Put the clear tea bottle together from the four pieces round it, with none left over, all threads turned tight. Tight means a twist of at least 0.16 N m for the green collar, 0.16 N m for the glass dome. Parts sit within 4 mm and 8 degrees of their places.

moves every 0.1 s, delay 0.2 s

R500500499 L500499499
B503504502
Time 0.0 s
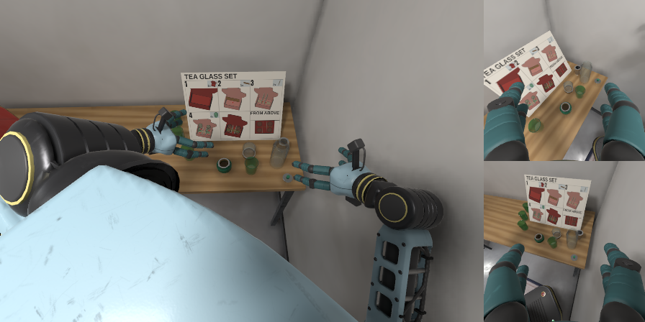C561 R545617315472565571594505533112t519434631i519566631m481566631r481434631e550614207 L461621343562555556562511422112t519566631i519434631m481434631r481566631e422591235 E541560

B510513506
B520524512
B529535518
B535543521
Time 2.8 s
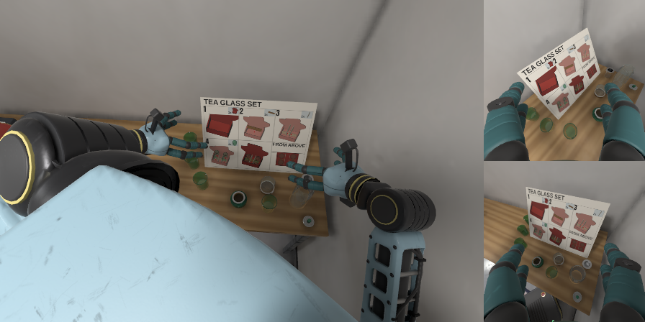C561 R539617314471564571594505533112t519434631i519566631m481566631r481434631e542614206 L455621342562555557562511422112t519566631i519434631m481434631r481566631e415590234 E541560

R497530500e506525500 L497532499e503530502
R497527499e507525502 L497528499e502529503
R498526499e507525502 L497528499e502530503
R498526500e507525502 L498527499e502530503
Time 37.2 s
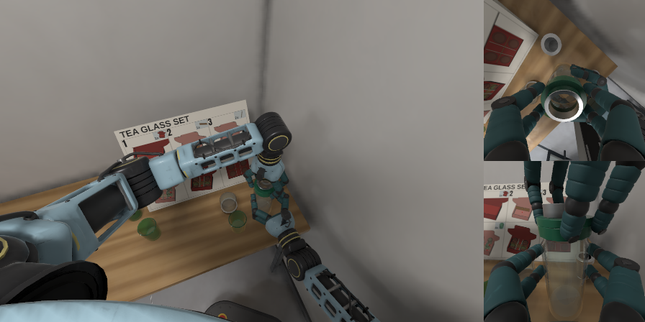C553 R510653333460504591591500541058t518464630i519539631m481539631r481464631e561615219 L510638334500600500585500447054t518534631i519464631m481464631r481534631e434589303 E516552

L497500499500504499500t500480495i500531492m500531492r500473492
L497500499500524499500t500473491i500542484m500542484r500461484
L497500499500548499500i500540485m500540485
L498500499500565500500
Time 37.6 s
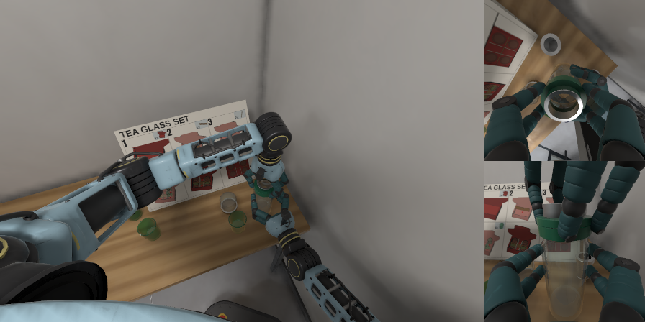C553 R510653333460504591591500540058t518464630i519539631m481539631r481464631e561615219 L510638334500600500580500440050t519532631i519466631m481466631r481531631e434589303 E516552

L498500499500572500500e518481511
L498500499500573499500
L498500499500574499500
L498500499500574499500
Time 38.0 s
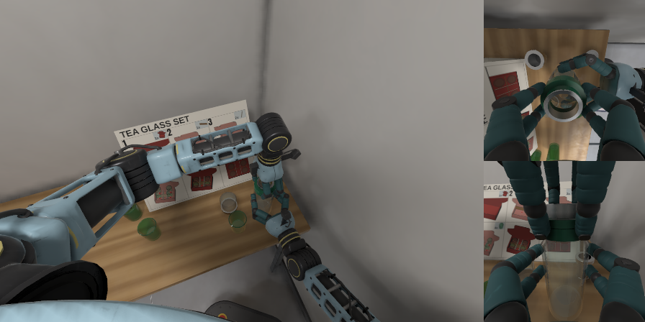C553 R510653333460504591592500540058t518464630i519539631m481539631r481464631e561615219 L510638334499600500514500401049t519532630i519466631m481467631r481530631e433585306 E516552

L498500499500574500500
L498500499499574500500e521484508
L499500499499574500500
L498500498499574500500
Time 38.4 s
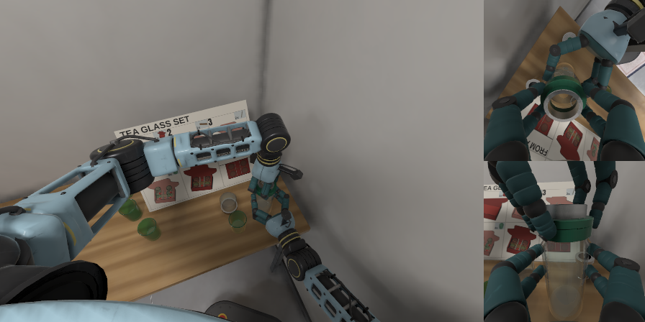C553 R510653333460504591592500540058t518464630i519539631m481539631r481464631e561615219 L510638334500600501433500426049t519532630i519466631m481467631r481530631e432581308 E516552

L498500498500574500500
L498500498500574500500
L498500498500574500500e523488505
L498501498499574500500
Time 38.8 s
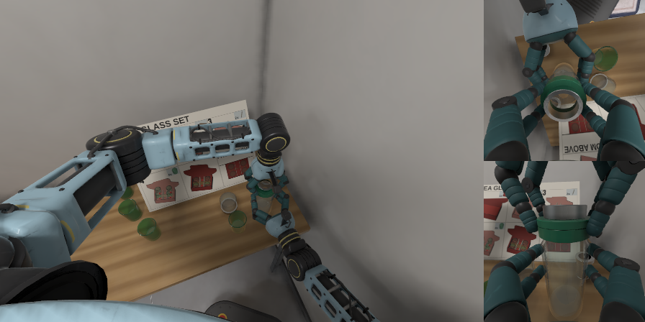C553 R510653332460504591591500540058t518464630i519539631m481539631r481464631e561615219 L510638334500600501400500503049t519532630i519466631m481467631r481530631e431577310 E516552

L498501498499574500500
L498501498500574500500
L498500498500574500500
L497500497500574500500e523491503
